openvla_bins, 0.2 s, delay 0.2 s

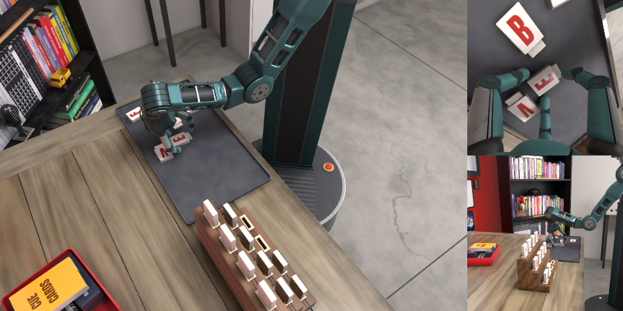R -167 -55 1078, 32 43 85, 83 30 -46, 62, tips 0 -39 153, 34 20 152, -34 20 153. Base. Camera 1587, -1 -61 -79

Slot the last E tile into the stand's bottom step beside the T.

128 128 128 128 128 128 86 128 135 128 123 125 127 134 125 128 128 128 128
